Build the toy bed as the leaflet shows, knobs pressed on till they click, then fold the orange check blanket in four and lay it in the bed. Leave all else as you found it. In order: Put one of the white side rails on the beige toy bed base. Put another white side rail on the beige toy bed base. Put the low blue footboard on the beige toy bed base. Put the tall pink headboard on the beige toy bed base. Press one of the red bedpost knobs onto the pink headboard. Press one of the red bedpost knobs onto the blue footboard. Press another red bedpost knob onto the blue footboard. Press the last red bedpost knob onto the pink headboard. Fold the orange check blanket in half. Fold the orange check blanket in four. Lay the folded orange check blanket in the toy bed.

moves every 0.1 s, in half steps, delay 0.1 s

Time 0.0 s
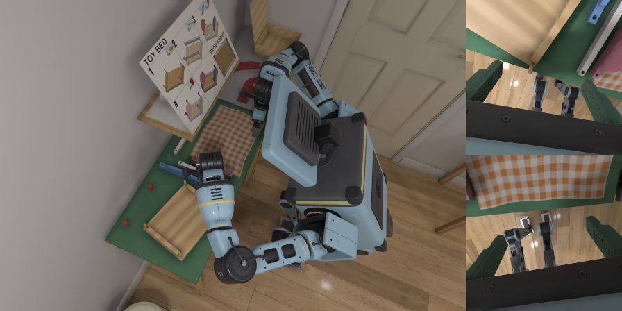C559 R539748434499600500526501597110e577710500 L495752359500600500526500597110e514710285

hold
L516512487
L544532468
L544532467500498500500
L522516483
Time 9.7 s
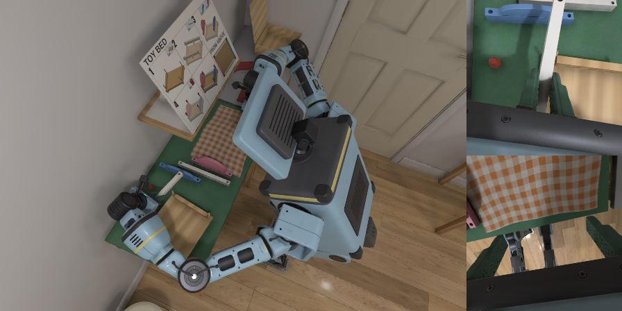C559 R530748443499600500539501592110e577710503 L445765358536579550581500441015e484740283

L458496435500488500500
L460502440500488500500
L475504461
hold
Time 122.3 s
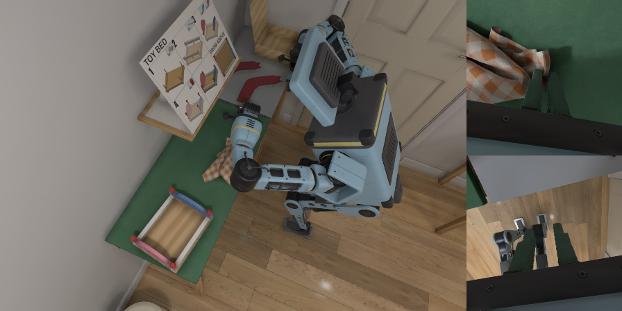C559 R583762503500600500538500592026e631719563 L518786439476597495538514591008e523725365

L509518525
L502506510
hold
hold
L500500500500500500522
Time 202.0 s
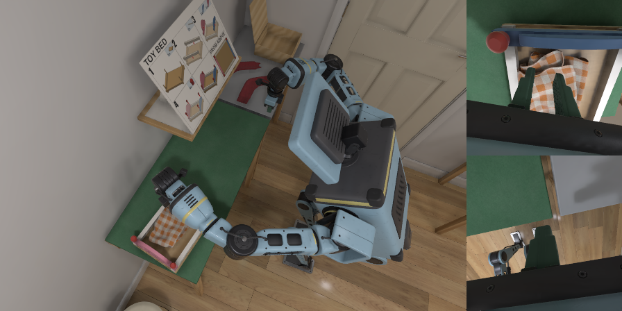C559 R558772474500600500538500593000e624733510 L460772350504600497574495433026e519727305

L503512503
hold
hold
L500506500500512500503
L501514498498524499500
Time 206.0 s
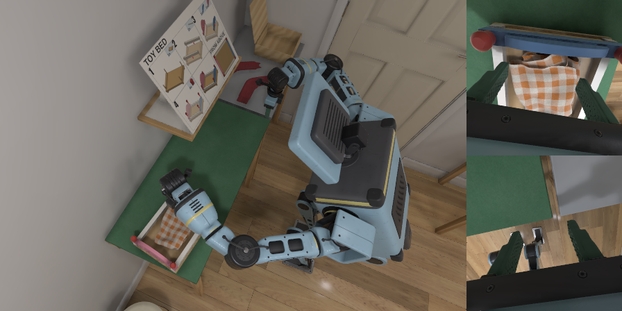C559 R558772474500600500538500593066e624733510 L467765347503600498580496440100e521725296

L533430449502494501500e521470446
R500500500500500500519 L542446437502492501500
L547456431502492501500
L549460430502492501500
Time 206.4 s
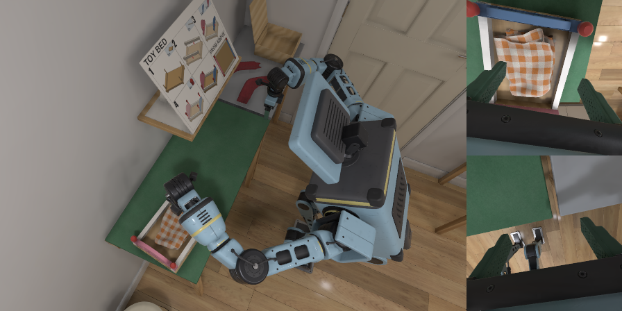C559 R558772474500600500538500593098e625733510 L474753336501600499582498443100e525721286

L549460430502492501500
L547462435501492503500
L528476460
L510492487
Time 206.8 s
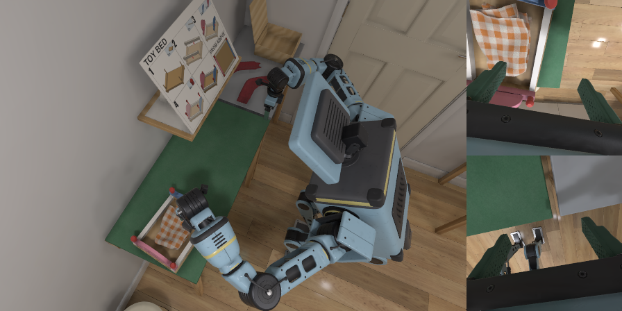C559 R558772474500600500538500593098e624733510 L484744321499600500586501448100e533721269

hold
hold
hold
hold
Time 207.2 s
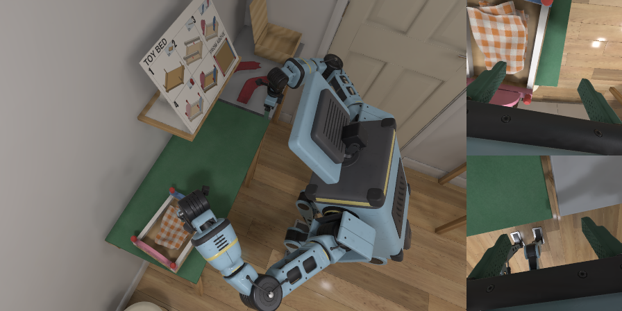C559 R558772474500600500538500593098e624733510 L484744321500600500586500448100e533721269

hold
hold
hold
hold
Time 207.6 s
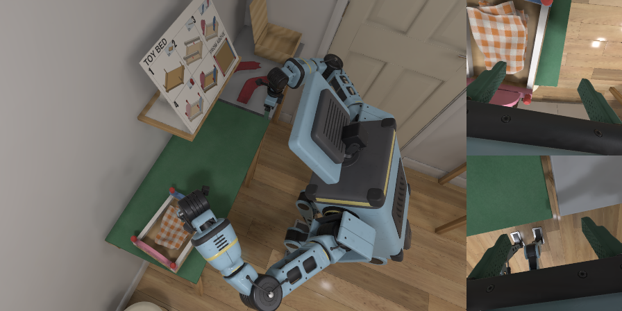C559 R558772474500600500538500593098e624733510 L484744321500600500586500448100e533721269

hold
hold
hold
hold
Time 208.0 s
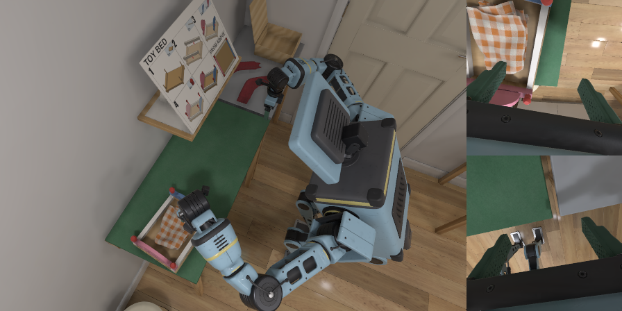C559 R558772474500600500538500593098e624733510 L484744321500600500586500448100e533721269

done
